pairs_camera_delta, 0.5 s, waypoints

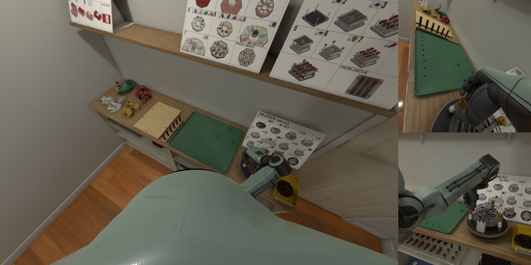R 307 182 838, 1 55 83, -26 -80 54, 31, tips 19 31 148, 31 81 150, 8 81 150, -13 48 79. Base. Camera 1807, 0 -56 -83

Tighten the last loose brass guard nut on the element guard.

position x=+0 y=-1 z=+0 rotation rx=-0.5 ry=-13.8 rz=-19.3 grip=+1 thumb thumb_x=+0 thumb_y=+0 thumb_z=+0 index index_x=+0 index_y=+0 index_z=+0 middle middle_x=+0 middle_y=+0 middle_z=+0 ring ring_x=+0 ring_y=+0 ring_z=+0 | base forward=+0 left=+0 turn_left=+0.0
